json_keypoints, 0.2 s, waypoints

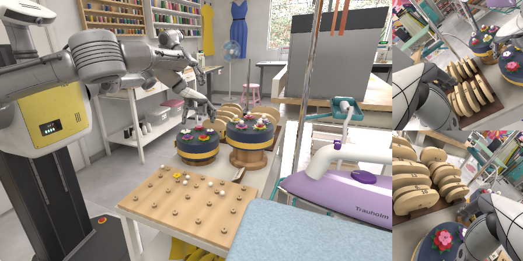R 516 306 152, 0 0 -100, 90 44 0, 103, tips 9 -9 133, 25 112 135, 6 109 135, -10 43 71. L 402 502 270, 0 0 -100, -100 0 0, 104, tips 9 10 133, 25 -112 135, 6 -113 135, -11 -113 131. Base. Camera 831 -468 452, -36 85 -38, 93 37 -5
{"right": {"points": [516.0, 306.5, 272.0, 460.2, 279.5, 152.2, 570.9, 333.5, 151.8], "thumb": [8.9, -9.0, 133.1], "index": [25.4, 111.8, 135.1], "middle": [6.4, 109.0, 134.9], "ring": [-10.4, 43.4, 71.2]}, "left": {"points": [402.7, 502.0, 389.7, 340.6, 501.8, 269.8, 464.3, 501.8, 269.6], "thumb": [8.8, 9.9, 133.1], "index": [24.9, -112.5, 134.8], "middle": [6.5, -112.6, 135.3], "ring": [-11.4, -113.2, 131.3]}, "base": [0.0, 0.0, 0.000]}

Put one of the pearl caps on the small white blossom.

{"right": {"points": [516.0, 306.4, 272.0, 459.9, 279.3, 152.2, 571.1, 333.5, 151.8], "thumb": [8.7, -10.1, 132.7], "index": [25.7, 112.9, 134.8], "middle": [6.9, 112.9, 134.9], "ring": [-10.4, 43.5, 70.7]}, "left": {"points": [402.5, 501.9, 389.7, 340.5, 501.8, 269.8, 464.2, 501.8, 269.7]}, "base": [-0.1, 0.0, 0.000]}
